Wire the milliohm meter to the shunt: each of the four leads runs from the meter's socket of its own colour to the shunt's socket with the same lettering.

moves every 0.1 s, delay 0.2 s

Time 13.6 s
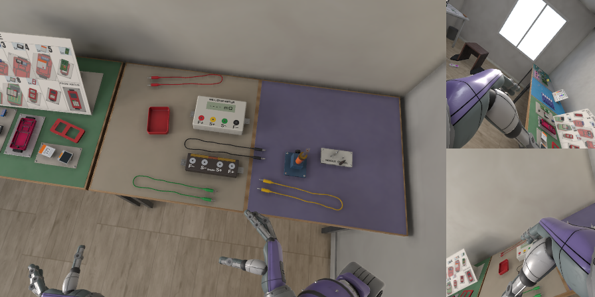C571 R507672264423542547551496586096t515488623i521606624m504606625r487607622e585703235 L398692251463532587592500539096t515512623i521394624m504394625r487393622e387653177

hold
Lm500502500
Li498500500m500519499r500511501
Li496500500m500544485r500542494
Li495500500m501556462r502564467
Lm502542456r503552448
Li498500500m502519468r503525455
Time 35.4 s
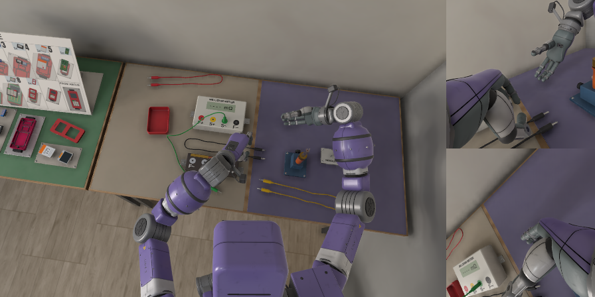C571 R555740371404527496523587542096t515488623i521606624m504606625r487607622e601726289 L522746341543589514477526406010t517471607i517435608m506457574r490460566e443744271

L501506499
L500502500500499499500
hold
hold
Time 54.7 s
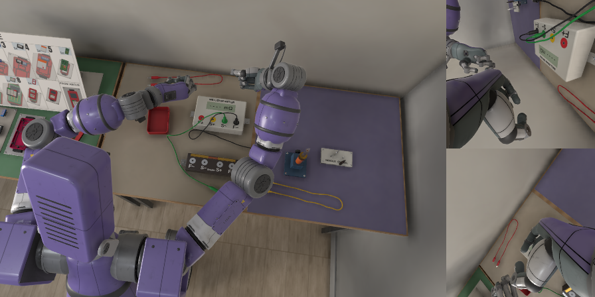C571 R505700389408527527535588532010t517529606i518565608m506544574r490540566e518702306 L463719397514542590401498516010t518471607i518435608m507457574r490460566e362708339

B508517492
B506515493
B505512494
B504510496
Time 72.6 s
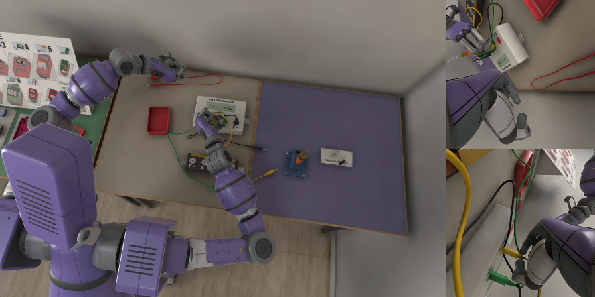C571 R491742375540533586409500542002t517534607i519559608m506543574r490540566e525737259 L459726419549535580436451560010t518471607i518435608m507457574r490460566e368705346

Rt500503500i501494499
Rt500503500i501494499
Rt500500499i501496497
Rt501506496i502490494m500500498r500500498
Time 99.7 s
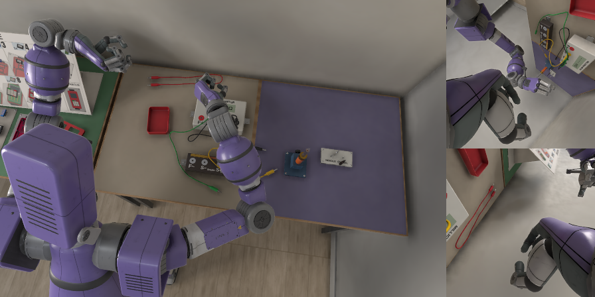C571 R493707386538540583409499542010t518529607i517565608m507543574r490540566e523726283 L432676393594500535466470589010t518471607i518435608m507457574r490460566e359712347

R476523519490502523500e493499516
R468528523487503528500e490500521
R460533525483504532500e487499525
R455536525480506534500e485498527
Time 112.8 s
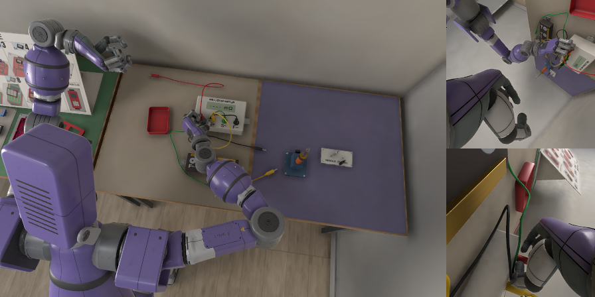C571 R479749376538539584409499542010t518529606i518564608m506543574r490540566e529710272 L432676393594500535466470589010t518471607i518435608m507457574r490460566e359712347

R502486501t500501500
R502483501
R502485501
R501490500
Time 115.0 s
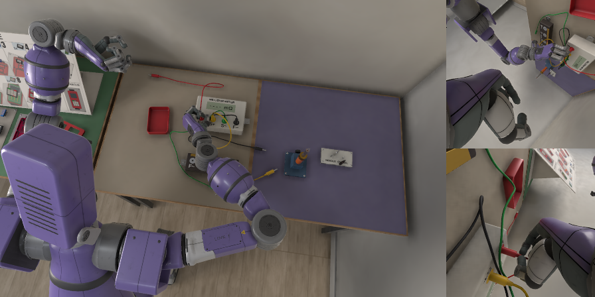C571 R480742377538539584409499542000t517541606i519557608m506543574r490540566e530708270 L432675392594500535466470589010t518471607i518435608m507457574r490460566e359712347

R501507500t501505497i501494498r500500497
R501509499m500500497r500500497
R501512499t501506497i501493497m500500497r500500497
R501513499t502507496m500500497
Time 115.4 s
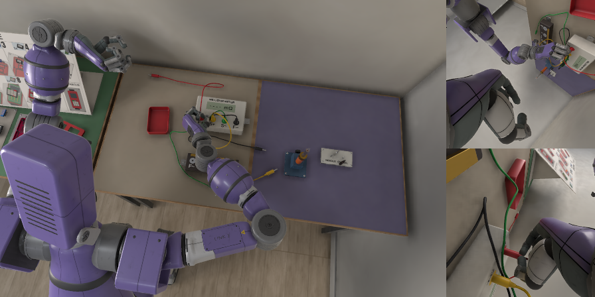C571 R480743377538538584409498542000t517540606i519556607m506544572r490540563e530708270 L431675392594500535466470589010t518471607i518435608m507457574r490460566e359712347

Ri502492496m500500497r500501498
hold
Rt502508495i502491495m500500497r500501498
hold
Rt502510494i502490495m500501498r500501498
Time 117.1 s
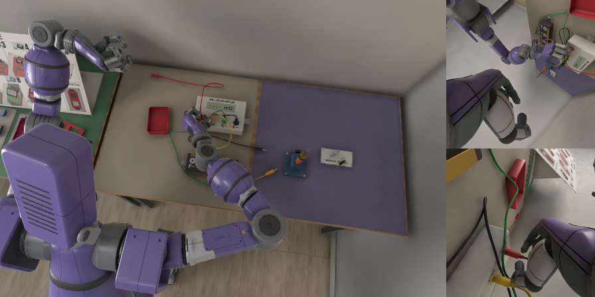C571 R480743377538539584409499542008t518530607i518564608m507543573r490540566e530708270 L432675392594500535466470589010t518471607i518435608m507457574r490460566e359712347

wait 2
Rt500504500i501495500
hold
Rt500504500i501495500
Ri500495500
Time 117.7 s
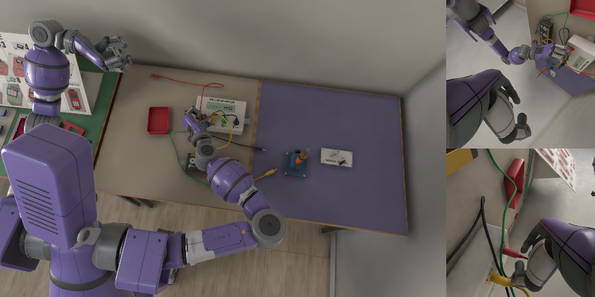C571 R480742377538539584409499542007t518531607i518563608m507544574r490540566e530708270 L432676393594500535466470589010t518471607i518435608m507457574r490460566e359712347

Rt500502500i500495500
Ri500495500
Rt500502500i500500499
R501500500t500503499i500501499
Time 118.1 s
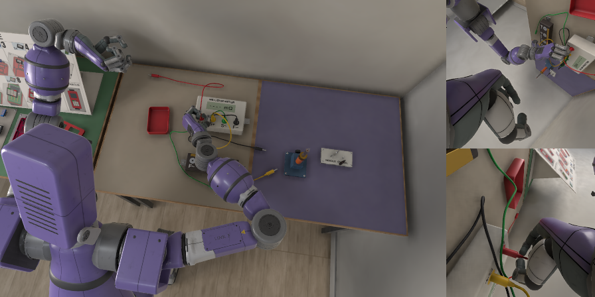C571 R480742377538539584409499542000t518535607i518556608m507544574r490540566e530708270 L432676393594500535466470589010t518471607i518435608m507457574r490460566e359712347

Rt500503499
Rt500504500
Rt500504500
Rt500501499i500497499
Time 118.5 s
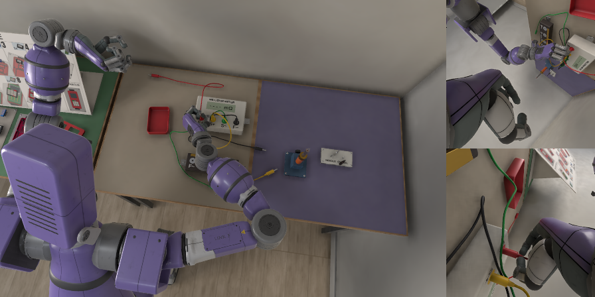C571 R480742377538539584409499542000t518538606i518557608m507544574r490540566e530708270 L432676393594500535466470589010t518471607i518435608m507457574r490460566e359712347

Rt501506496i502492496m500500498r500500498
Rt502510493i503488493m500500497r500500497
R500502500t502511493i503488493m500500497
R500505500t501511493i501488493m500500497r500500497
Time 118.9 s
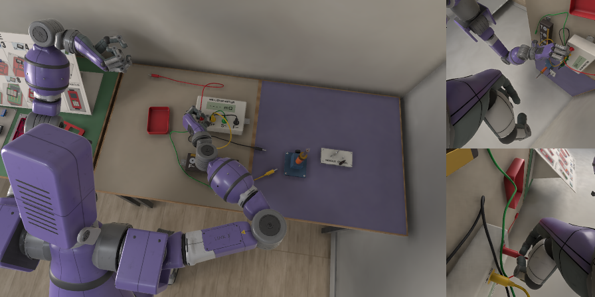C571 R480742377538539584409499542000t518539606i519556608m507544574r490540566e530708270 L432676393594500535466470589010t518471607i518435608m507457574r490460566e359712347

R500508499m500500497r500500497
R500510499m500500497
R500512498m500500497r500500497
R501514498
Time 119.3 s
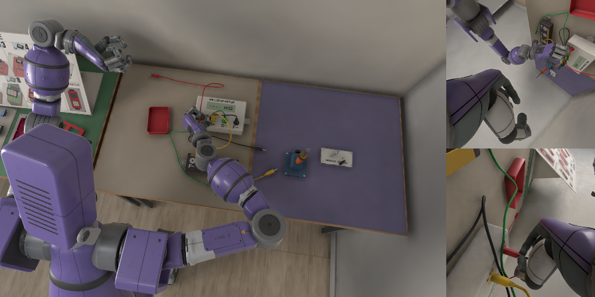C571 R480743377538538584409499542000t517540605i519555607m507544570r490540562e530708270 L432675392594500535466470589010t518471607i518435608m507457574r490460566e359712347

R501515498m500500497r500501497
hold
Rm500500497r500501498
hold
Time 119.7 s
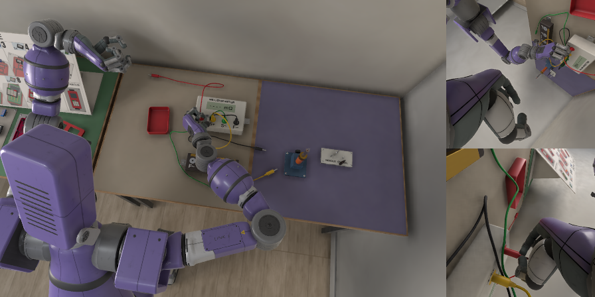C571 R480743377538537585409498542000t516540605i519555607m507544566r490541559e530709270 L431675392594500535466470589010t518471607i518435608m507457574r490460566e359712347

hold
R501508499t503509495i502490494m500501500r500501500
R501503500t503502498i501497497m500500504r500500503
R501501500t502494501i500505500m499501507r500499505
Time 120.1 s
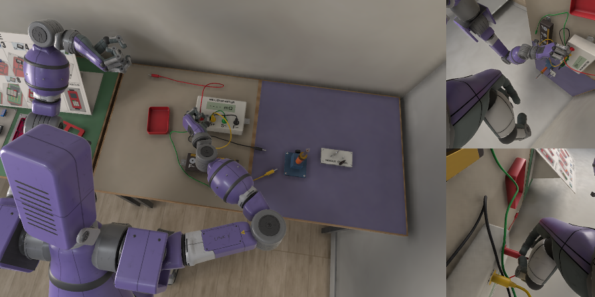C571 R480743377538537585409498542000t516540605i519555607m507544563r490542557e530709270 L431675392594500535466470589010t518471607i518435608m507457574r490460566e359712347

Rt501490503i499508501m499501508r500499505
Rt501489503i499508501m500499506r500499506
Rt500494501m500499504r500499505
Rt500499499i499501500m500499503
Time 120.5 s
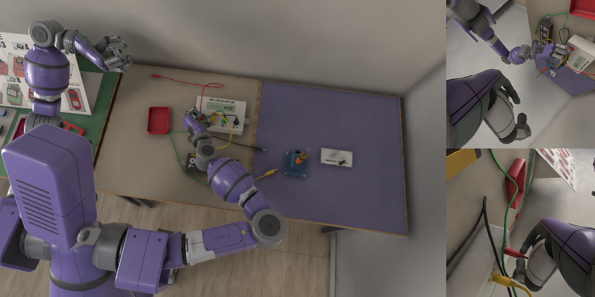C571 R480743377538539584409499542005t517534607i518561608m506545571r490541562e530708270 L432676392594500535466470589010t518471607i518435608m507457574r490460566e359712347

R499499500
R499498500
hold
R500499500
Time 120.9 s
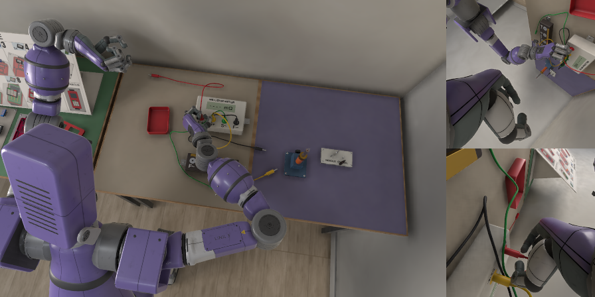C571 R480743377538539584409499542008t518531607i518564608m506544574r490540566e530708270 L432675393594500535466470589010t518471607i518435608m507457574r490460566e359712347

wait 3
Rt500505500i501495500
hold
Ri501495500
Ri500494500
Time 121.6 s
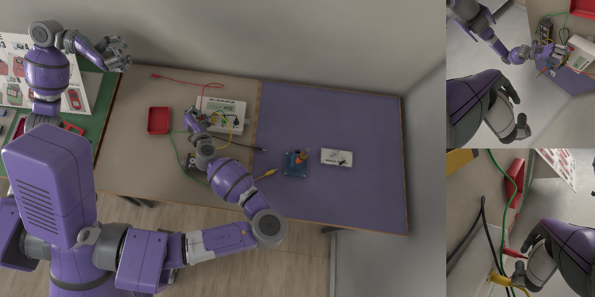C571 R480743377538539584409499542007t518531607i518563608m506544574r490540566e530708270 L432676393594500535466470589010t518471607i518435608m507457574r490460566e359712347

Ri500495500
Rt500501500i501494500
Rt500502500i500500499
Rt500503500
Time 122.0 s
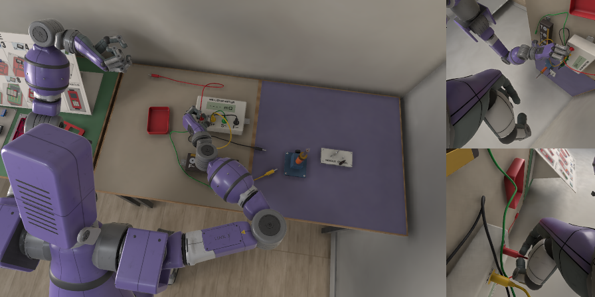C571 R480743377538539584409499542000t518536607i518556609m506544574r490540566e530708270 L432676393594500535466470589010t518471607i518435608m507457574r490460566e359712347

Rt500503500
Rt500499499i500499499
Rt500503497i501494497m500500498r500500499
Rt501508495i502490495m500500497r500500497
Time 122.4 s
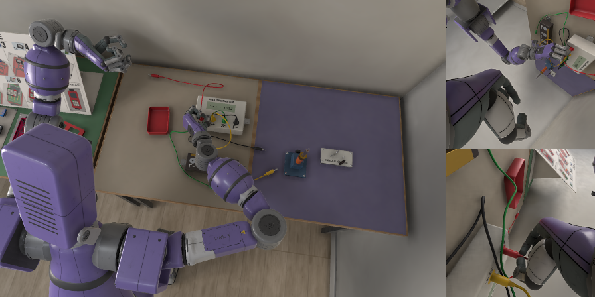C571 R480743377538539584409499542000t517538607i518557608m506544575r490540566e530708270 L432676393594500535466470589010t518471607i518435608m507457574r490460566e359712347

Rt502512493i503488493m500500497
Rm500500497r500500497
R500502499i502489494m500500497r500500497
R500505499m500500497
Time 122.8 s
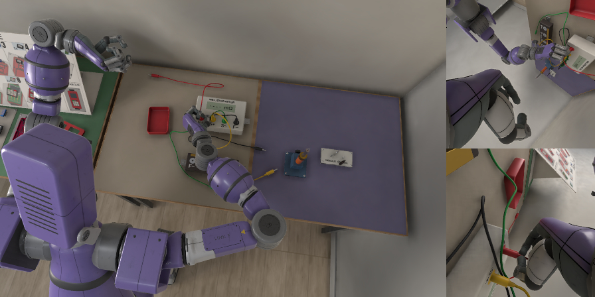C571 R480743377538539584409499542000t518539605i519554607m506544572r490540563e530708270 L432676393594500535466470589010t518471607i518435608m507457574r490460566e359712347

R500507499m500500497r500500497
R500510499t502511494m500500497r500500497
R501513498
R501516498i501488493m500500497r500501498
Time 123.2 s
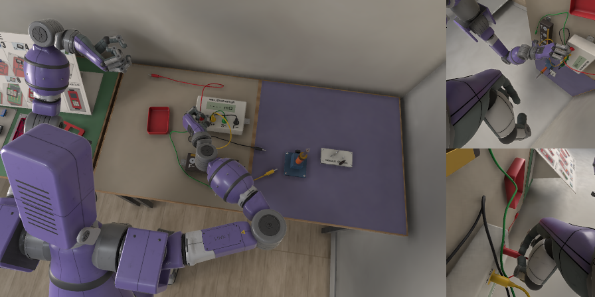C571 R480743377538538584409499542000t518539605i520555608m506544568r490540560e530709270 L431675392594500535466470589010t518471607i518435608m507457574r490460566e359712347

R501518498
hold
Rm500501498r500501499
hold
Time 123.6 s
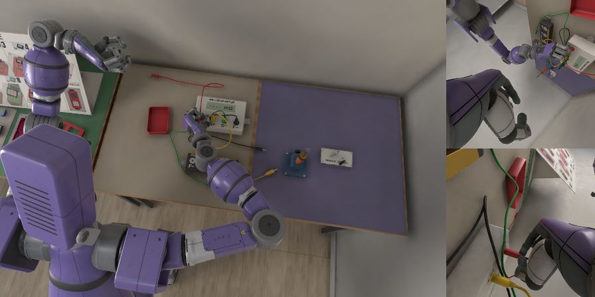C571 R480743377538537585409498542000t516540605i519555607m506544565r490541558e530709270 L431675392594500535466470589010t518471607i518435608m507457574r490460566e359712347

hold
R501509499t503509495i502490494 L503500494500501502500
R501503500t502501498i501498497m500499504r500499504 L506499484500501503500e496504500
R501502500t501493501i499507500m500497507r500498506 L510498470500503504500e490505500
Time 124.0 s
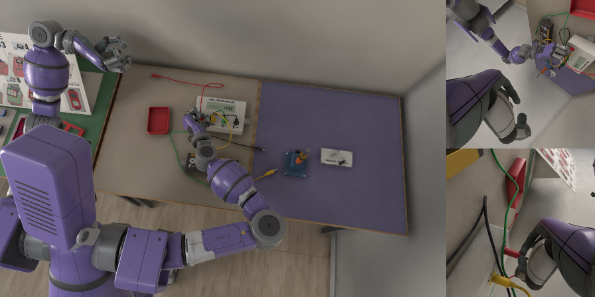C571 R480743377538537585409498542000t516540605i519555607m506545563r490542557e530709270 L431675392594500535467470589010t518471607i518435608m507457574r490460566e359713347

R500502499t500490503i498510501m500499509r500497507e500496500 L512499458501504506500e486503500
R499500496t501489503i498510501m500500507r500499506 L514502451501505507500e488505499
R497496494t500494501m500500502 L515505449500506507500
R496493491t500498499i499501500m500501502r500501502 L515510449500506508500
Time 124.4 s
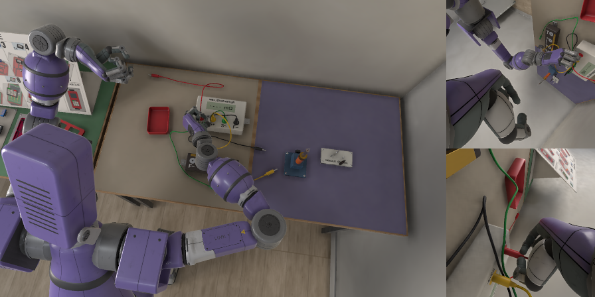C571 R480743377538539584409499542005t517533607i518562608m506543571r490539563e530708270 L436675378595507531472467590010t518471607i518435608m507457574r490460566e355715347

R495487489i500499500 L515513449501506508500
R495477489 L514516450501506507500e502507499
R496468492m500500501 L514519450500506507500e495501500
R498459496 L514523453500505507500e495501500
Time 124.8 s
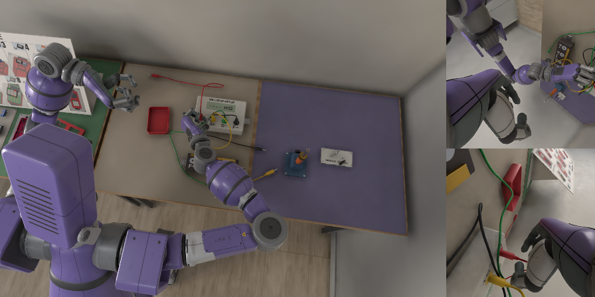C571 R478740373538539584409499542011t517529607i517565608m506544573r490540566e530707268 L442679358595516525482464592010t518471607i518435608m507457574r490460566e355717346

R499453499 L513526454500505507500
R500454500 L512526458500505506500
R500458500 L511525462501505505500
R500467500 L509521471501504504500e503501499
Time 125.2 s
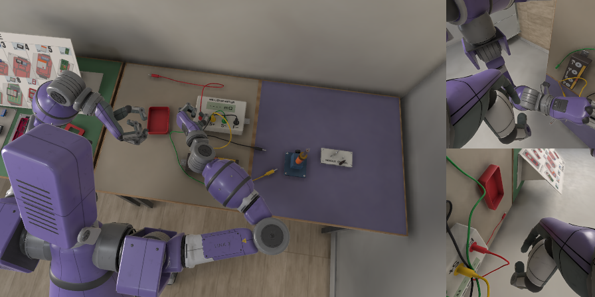C571 R477723371538539584409499542010t517529606i518565608m506544574r490540566e530703266 L448689337595526519492462592010t518471607i518435608m507457574r490460566e355719346

R500479500 L506514481500502503500e495494501
R500490501 L502507491e494494501
R500497500
hold
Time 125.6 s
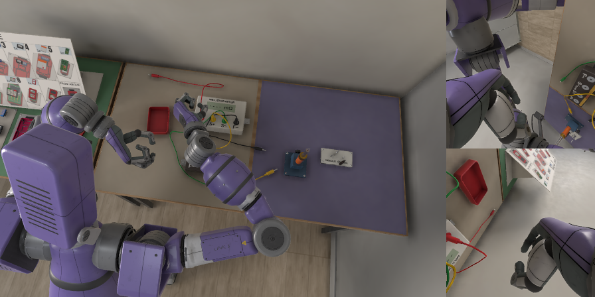C571 R477709371538539584409499542010t517529606i518565608m506544574r490540566e530699266 L452698324594531514499461592010t518471607i518435608m507457574r490460566e356720346

hold
hold
R500501503500501501500
R500501508499502504500
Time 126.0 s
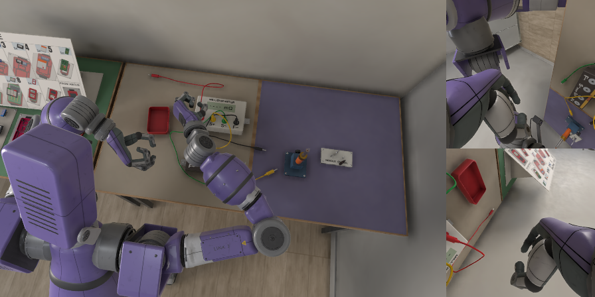C571 R477708371538539584409499542010t517529606i518565608m506544574r490540566e530698267 L452699324594532514499462592010t518471607i518435608m507457574r490460566e355719346

R500502515497504508500
R498504522495507513500
R496506530494509518500
R493508536494511522500
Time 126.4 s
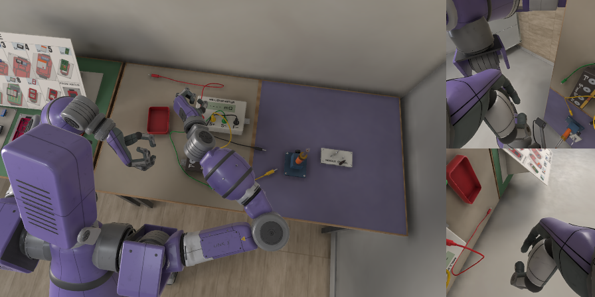C571 R477709375539545581412493546010t517529606i518565608m506544574r490540566e529698270 L452698324594532514499462592010t518471607i518435608m507457574r490460566e355719346

R489511540493513526500
R484514544492515530500
R479518548492516533500
R474522547492517535500
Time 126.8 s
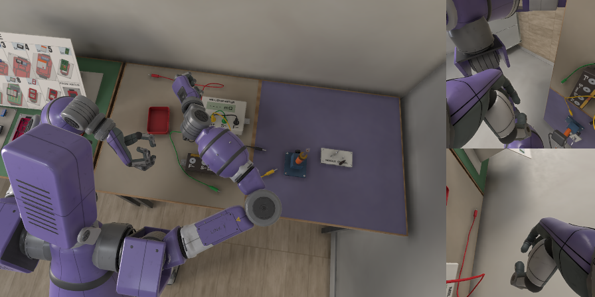C571 R473714391532566568428470563010t517529606i518565608m506544574r490540566e525697284 L452698324594532514499461592010t518471607i518435608m507457574r490460566e355719346

R470527546491519538500
R467531543490520538500
R466534539490519537500
R467536533491519535500e466528530
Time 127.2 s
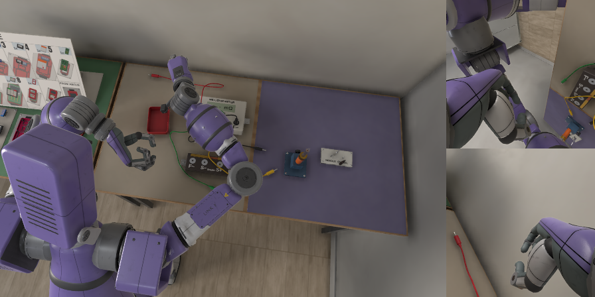C571 R461725410507585552469453583010t517529606i518565608m506544574r490540566e514703304 L452698324594532514499461592010t518471607i518435608m507457574r490460566e355719346

R469537527491519532500e467526525
R471536522491518529500e468525520
R475532517492515524500e472523515
R481526511494513519500e478519510
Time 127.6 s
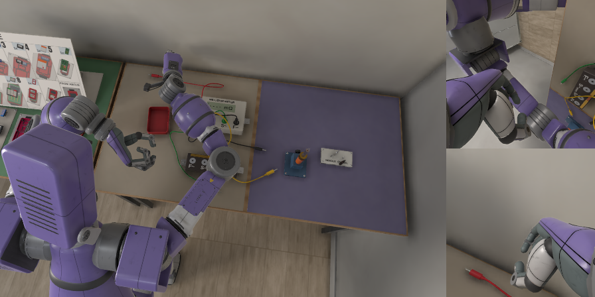C571 R445740423475588540516463591010t517529606i518565608m506544574r490540566e499714318 L452699324594532514499462592010t518471607i518435608m507457574r490460566e355719346

R486521507495510514500e484514506
R492511504498506508500
R496504501
R499501500500500501500
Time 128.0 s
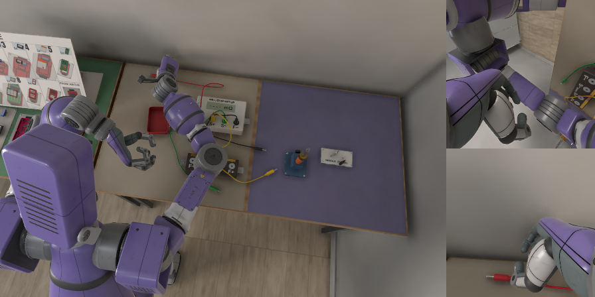C571 R437751427459583538540479589010t517529606i518565608m506544574r490540566e488723323 L452698324594532514499462592010t518471607i518435608m507457574r490460566e355719346

hold
hold
R497503500500497498500
R493507500499494497500
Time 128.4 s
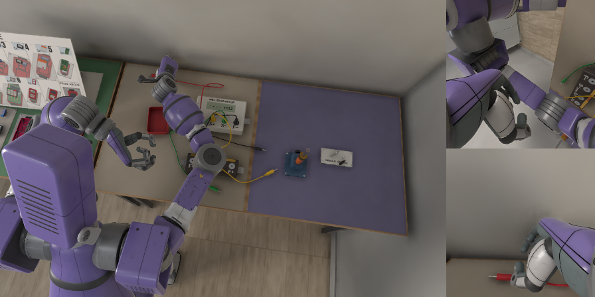C571 R437751427459583538540479589010t517529606i518565608m506544574r490540566e488723323 L452698324594532514499462592010t518471607i518435608m507457574r490460566e355719346

R489512500499490496500
R486515500499487495500
R487517500499487496500
R490516501499490497500
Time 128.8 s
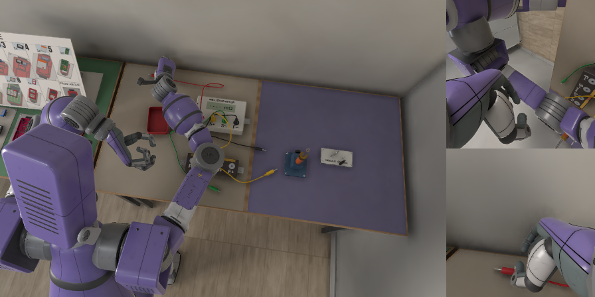C571 R433755427459585532529479593010t517529606i518565608m506544574r490540566e486723324 L452698324594532514499462592010t518471607i518435608m507457574r490460566e355719346

R494516500499494498500
R498513500
R500511500
R500507500500500500500
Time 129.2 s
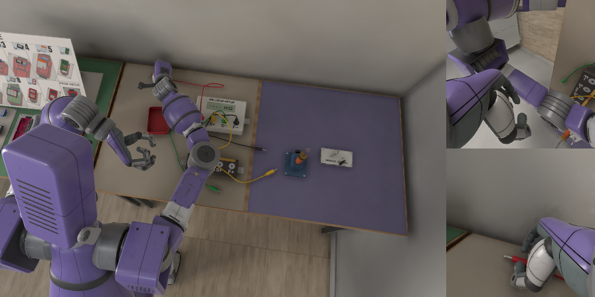C571 R429762427459587526516479596010t517529606i518565608m506544574r490540566e483725325 L452698324594532514499462592010t518471607i518435608m507457574r490460566e355719346

R500506500
hold
hold
R499504500t499505500i500495500
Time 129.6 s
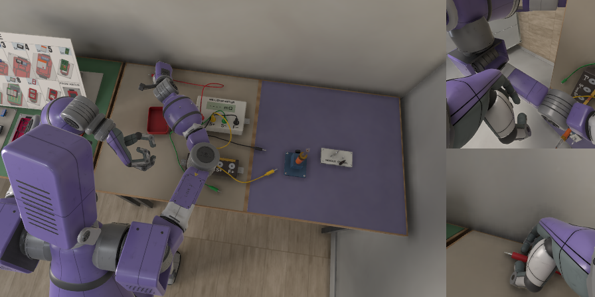C571 R430763427459587526516479597010t518529606i518565608m506544574r490540566e483726325 L452698323594532514499461592010t518471607i518435608m507457574r490460566e355719346

R499503500
Ri500495500
R500502502i501495500
Ri501495500
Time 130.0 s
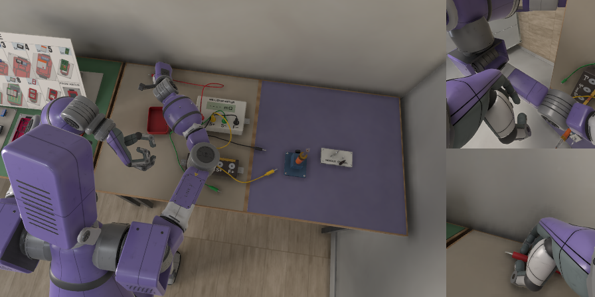C571 R429763426459587525516480597006t518532607i518560608m506544574r490540566e483725325 L452698323594532514499461592010t518471607i518435608m507457574r490460566e355719346

R500502500500500500500t500503500i501495500
R499503495497500501500t500503500i500501500
R499504491494500501500t499503500
R499505491490500501500t499500499i500496498
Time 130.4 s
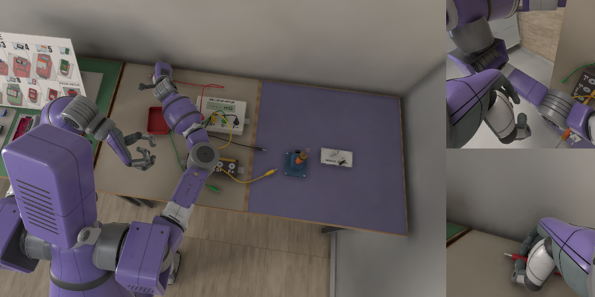C571 R429763426458588525516480597001t518534606i519557608m506544574r490540566e483725325 L452698324594532514499462592010t518471607i518435608m507457574r490460566e355719346

R499505493488500502500t500501498i501493497m500500497r500501498e495491504
R499504495489500502500i501492497r500500497
R499504496492500501500t501503499m500500497
R500502497t501504498i501494498m500500497r500500497
